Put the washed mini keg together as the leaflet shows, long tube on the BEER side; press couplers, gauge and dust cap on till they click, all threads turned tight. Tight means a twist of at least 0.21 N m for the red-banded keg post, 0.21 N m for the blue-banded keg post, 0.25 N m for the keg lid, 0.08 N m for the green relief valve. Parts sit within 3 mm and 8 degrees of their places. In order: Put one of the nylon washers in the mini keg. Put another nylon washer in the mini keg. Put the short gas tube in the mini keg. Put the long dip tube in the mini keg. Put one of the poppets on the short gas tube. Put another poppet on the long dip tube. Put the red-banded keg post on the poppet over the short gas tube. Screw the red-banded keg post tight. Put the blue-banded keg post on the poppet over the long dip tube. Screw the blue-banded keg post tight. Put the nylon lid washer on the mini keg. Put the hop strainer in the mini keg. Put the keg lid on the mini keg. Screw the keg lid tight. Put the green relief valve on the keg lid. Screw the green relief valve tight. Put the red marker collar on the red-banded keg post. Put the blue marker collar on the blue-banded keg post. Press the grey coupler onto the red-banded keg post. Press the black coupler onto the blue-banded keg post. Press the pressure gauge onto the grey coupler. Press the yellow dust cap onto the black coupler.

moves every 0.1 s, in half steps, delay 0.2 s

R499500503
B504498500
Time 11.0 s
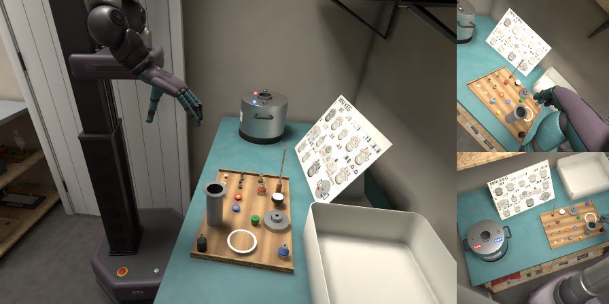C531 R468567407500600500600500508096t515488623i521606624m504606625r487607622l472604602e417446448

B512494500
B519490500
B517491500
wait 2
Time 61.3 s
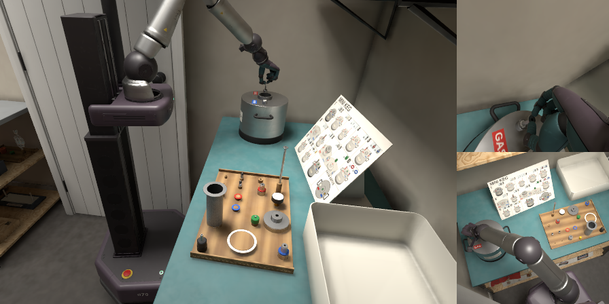C531 R548594575505600502579495561003t518533606i519559608m506544567r490541560l478541554e466488522

hold
hold
R497498495t500501500i501495497
hold
hold
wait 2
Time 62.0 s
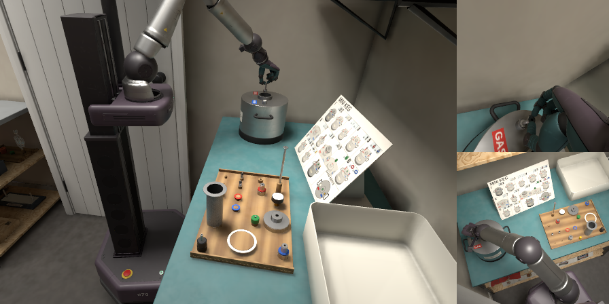C531 R548594575505600502579495561003t518533606i519559608m506544567r490541560l478541554e466488522

R499510498
R499522498
R497530499
R497530499
R497524499
R499518498i500497498
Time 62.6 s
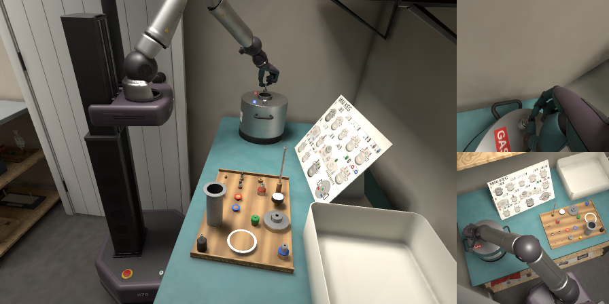C531 R548597575505600502579495561003t518533606i519559608m506544567r490541560l478541554e468489521

R499510498t500501500i500499500
Rt500499500i500501500
Rt500496501i500503500
Rt500494501i500506499
Rt500496500i499506500m500500503r500500502l500499502
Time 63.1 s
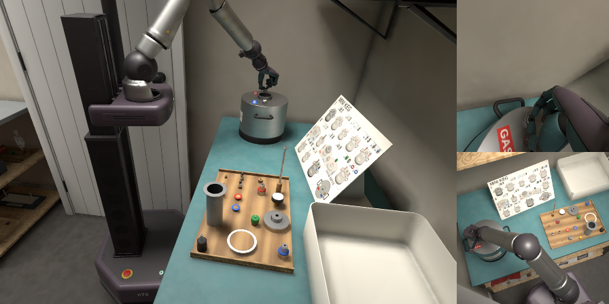C531 R548601575505600502579495561004t518532606i519559608m506544567r490541560l478541554e470490521

Rm500500505r500499504l500499504
Ri499502500m500500505r500499505
Rm500500504r500499503l501499503
Rr500500502l501500501
Rl501500501
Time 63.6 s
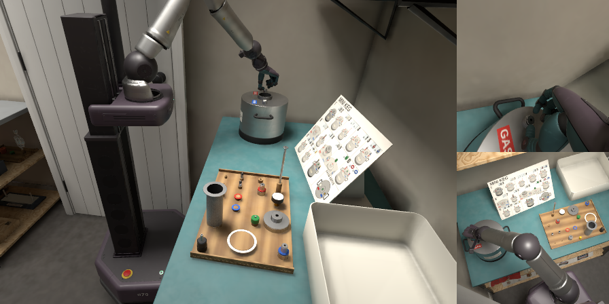C531 R548601575505600502579495561012t518528607i518566608m506543572r490540565l478540558e470490521

Rl500500501
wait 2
R497482481500506500500t499499500i499501500
R498466459500512500500
R496458419500520500500i500501500
R497462385500528500500t500499500
R498472360500534500500
